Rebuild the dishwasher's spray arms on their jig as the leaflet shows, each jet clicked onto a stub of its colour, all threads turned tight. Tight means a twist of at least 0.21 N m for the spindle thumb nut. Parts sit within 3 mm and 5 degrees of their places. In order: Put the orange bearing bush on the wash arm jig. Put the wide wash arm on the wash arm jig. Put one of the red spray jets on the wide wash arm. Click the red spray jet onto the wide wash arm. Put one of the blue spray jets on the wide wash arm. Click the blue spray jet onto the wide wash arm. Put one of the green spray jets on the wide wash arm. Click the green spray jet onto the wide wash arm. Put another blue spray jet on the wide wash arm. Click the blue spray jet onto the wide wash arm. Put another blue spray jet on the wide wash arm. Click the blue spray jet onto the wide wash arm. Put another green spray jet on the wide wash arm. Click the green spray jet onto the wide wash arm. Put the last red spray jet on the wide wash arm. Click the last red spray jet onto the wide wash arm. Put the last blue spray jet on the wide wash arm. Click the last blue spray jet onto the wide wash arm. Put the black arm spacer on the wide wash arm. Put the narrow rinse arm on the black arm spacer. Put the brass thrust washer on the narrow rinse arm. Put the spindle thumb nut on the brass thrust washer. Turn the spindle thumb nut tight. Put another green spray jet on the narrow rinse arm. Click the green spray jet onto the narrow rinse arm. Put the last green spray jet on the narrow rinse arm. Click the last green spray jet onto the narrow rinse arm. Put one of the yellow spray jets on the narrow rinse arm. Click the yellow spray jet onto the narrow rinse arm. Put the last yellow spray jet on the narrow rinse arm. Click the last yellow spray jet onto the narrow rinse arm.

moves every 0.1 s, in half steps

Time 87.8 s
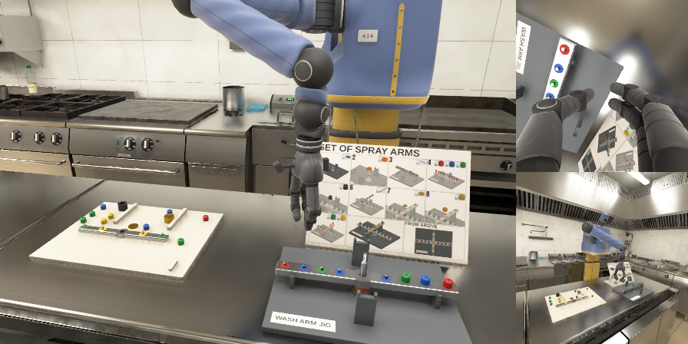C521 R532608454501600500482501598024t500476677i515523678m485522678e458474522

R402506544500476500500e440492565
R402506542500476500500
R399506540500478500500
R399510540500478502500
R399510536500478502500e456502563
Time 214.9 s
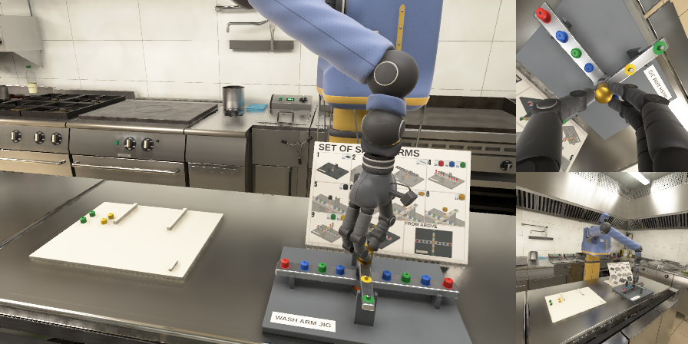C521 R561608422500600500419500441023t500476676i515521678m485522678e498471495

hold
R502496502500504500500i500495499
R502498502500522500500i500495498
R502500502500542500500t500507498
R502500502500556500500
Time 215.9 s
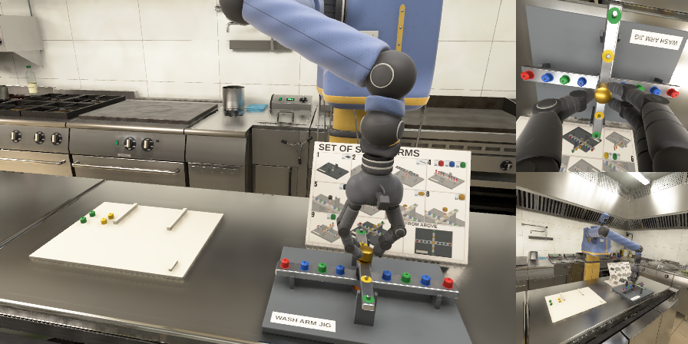C521 R561608421500600500402501519022t500476676i515520677m485521678e494480497

R502500502500566502500
R500498502500566500500
R500498502500566500500
R501500504500564502500
R501500504500564502500
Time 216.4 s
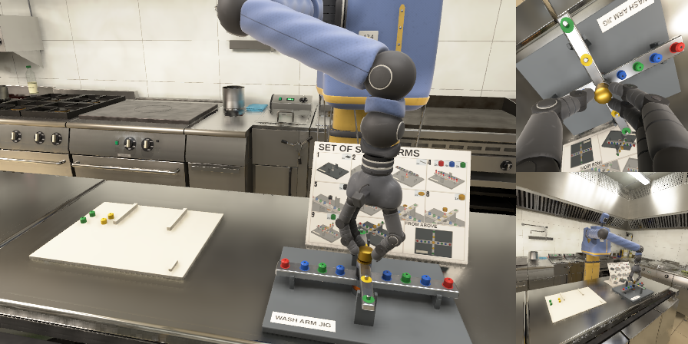C521 R561608421500600500431500572022t500476676i515520677m485521678e492486497

R501498504500566500500
R501498504498566500500
R501498504500566502500
R501500504500566502500
R503500504500564500500
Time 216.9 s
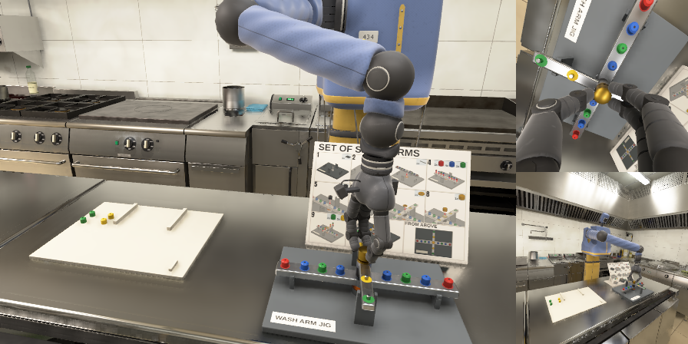C521 R561608421500600500479500598022t500476677i515520677m485521678e491492498

R503498504500564500500
R501498504500566500500
R503498504500566502500
R503500504500564502500
R503498504500564500500i500497500
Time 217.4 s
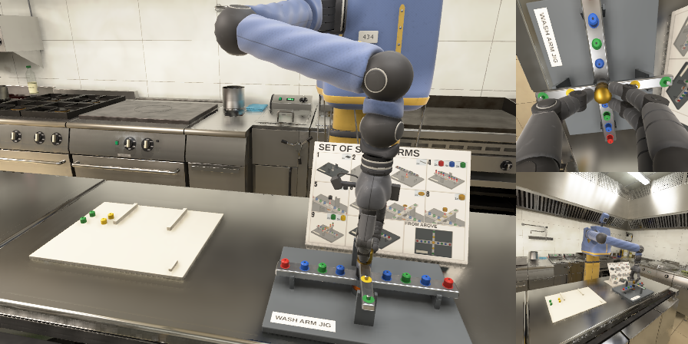C521 R561608421500600500544500590022t500476677i515520677m485521678e490498499

R501498506500566500500
R501498506500566500500
R503500504500566500500
R503500504500566500500
R503498506500566502500
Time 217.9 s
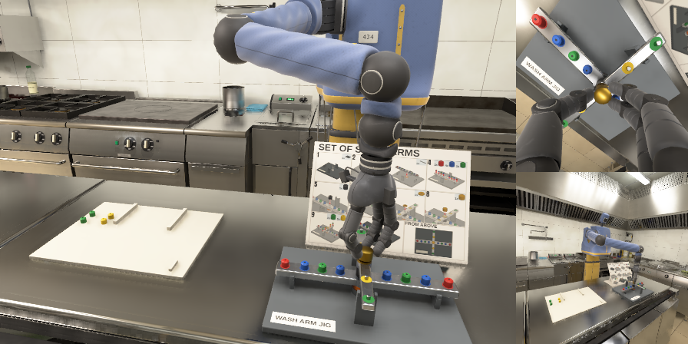C521 R560608421500600500588500548022t500476677i515520678m485521678e489503500

R503498504500564502500
R505498503500564500500
R505498505500566500500
R503500506500566500500
R505498503500566500500
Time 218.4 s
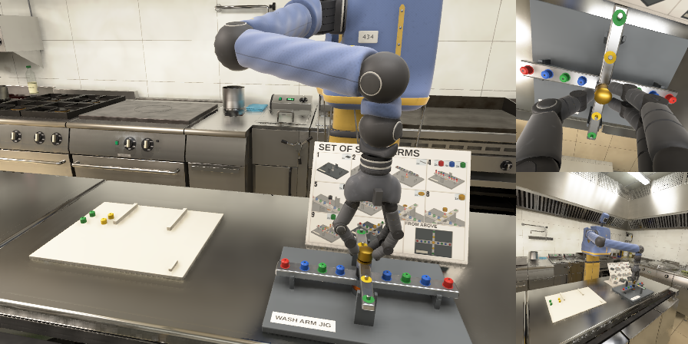C521 R560608422500600500599500489022t500476676i515520678m485522678e489507501

R505498503500564500500
R505498503500564502500
R505498503500566502500
R505498503500566500500
R505498503500566500500
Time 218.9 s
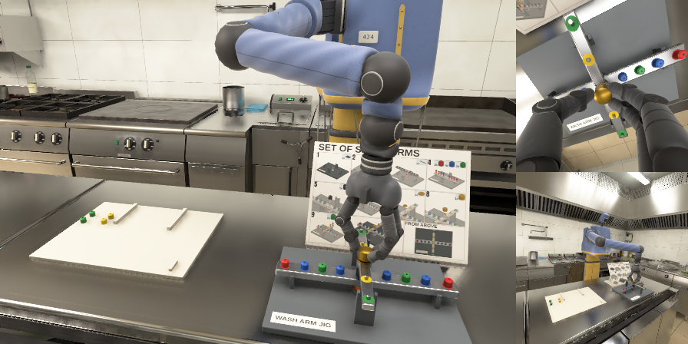C521 R561608422500600500575500434022t500476676i515520678m485522678e489507501

R505498503500566500500
R505498503498564500500
R505498503498564500500
R505498503500566500500
R504498501500566500500
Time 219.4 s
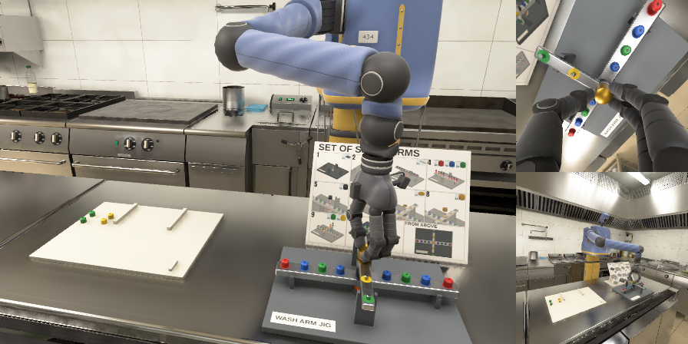C521 R561608422500600500523500403022t500477676i515520678m485522678e489507501

R504498501500564500500
R504498501500564500500
R504498501500566500500
R502498502500558500500
R502498502500534500500
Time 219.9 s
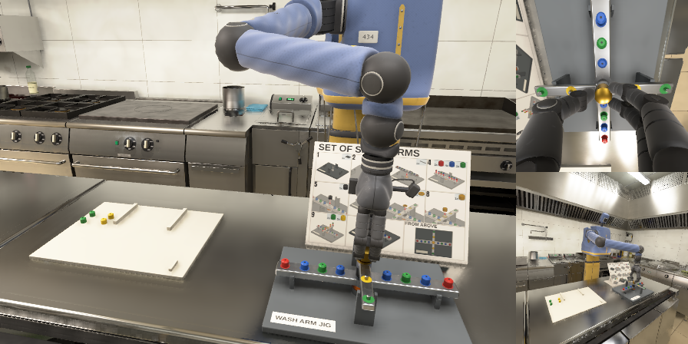C521 R561608422500600500468500405022t500477676i515521678m485522678e490508501

hold
hold
R502498502500496502500i500496498m500495499e507478493
R502498502500490502500t500503499i500498499m500498499e506466491
R502498502500478500500t500499500i500500501m500501500
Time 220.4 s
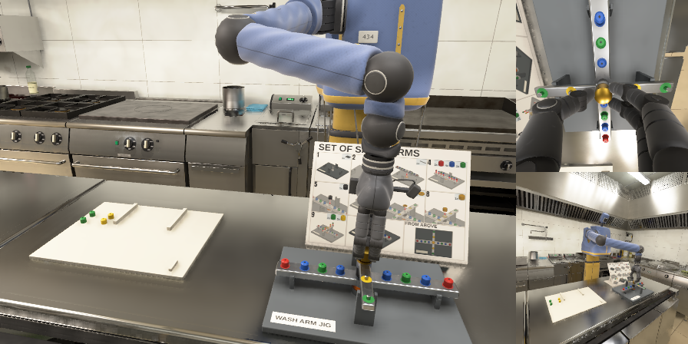C521 R561608422500600500471500404023t500476676i515521678m485522678e490503500

R502498502500462500500t500498500i500502500m500502500
R500498502500436500500t500497500i500503500m500503500
R500498502500414500500t500496500i500504500m500504500
R500496502500404500500i500503500m500503500e503476495
R502496502500400500500i500503500
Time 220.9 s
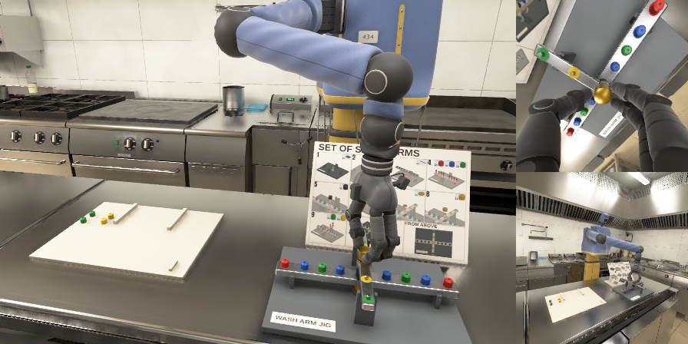C521 R561608422500600500531500405031t500472677i515525678m485527678e490499499

R502496502500400500500
R502498502502400500500e506476497
R500496500502400500500
R502494500500402500500
R502496502500402500500e511474492
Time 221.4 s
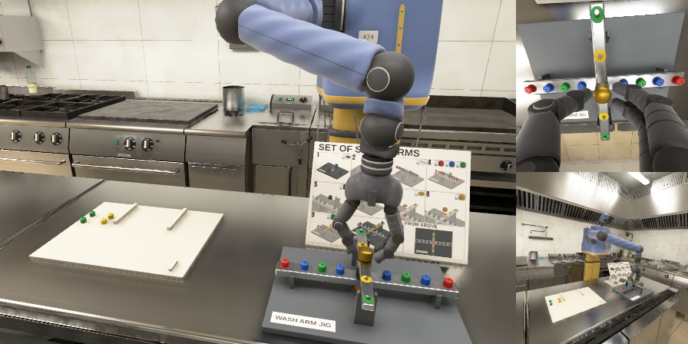C521 R561608422500600500597500477033t500471677i515527678m485527678e491492498

R502496502500400500500
R502496500500400500500
R504498501500402500500e513474492
R504496499500402500500
R502496500500400500500e515468493
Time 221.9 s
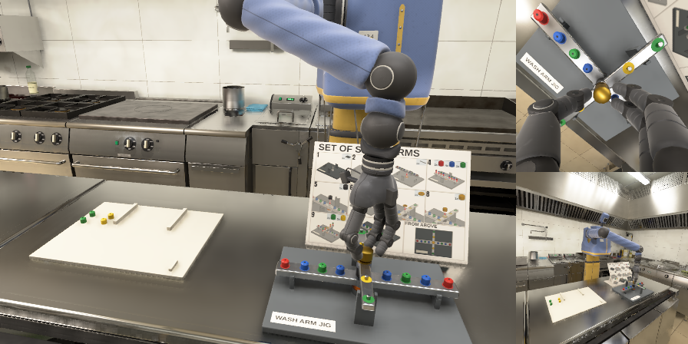C521 R561608421500600500577500564033t500471677i515527678m485527678e493483497

R502496500500396500500
R502496502502396500500
R504496501502396500500e519464493
R504498501500396500500
R505496503500396500500
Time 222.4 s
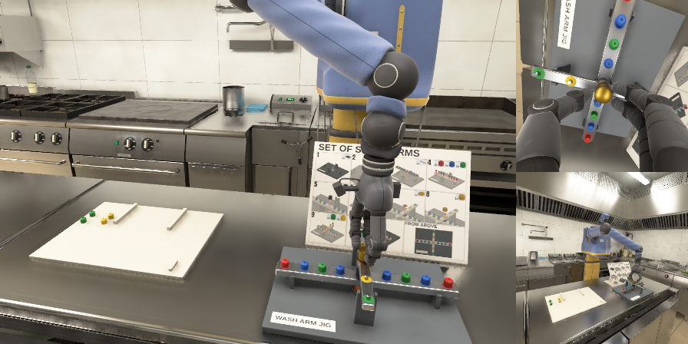C521 R561608421500600500491500600033t500471677i515527678m485527678e498473495

R505496503500396500500e521464494
R503496504500396498500
R502496502500396498500
R503498504500396500500
R505496503500396500500e537460491
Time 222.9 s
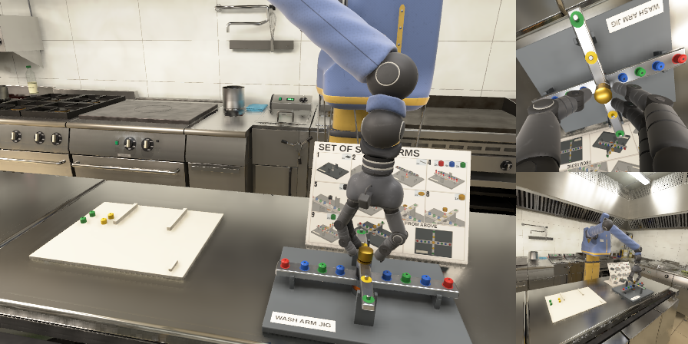C521 R561608421500600500418500557033t500471677i515527678m485527678e503462494

R505496503500394500500
R502494502500392500500
R501496504500390500500
R501496504500390500500
R502496502500390500500
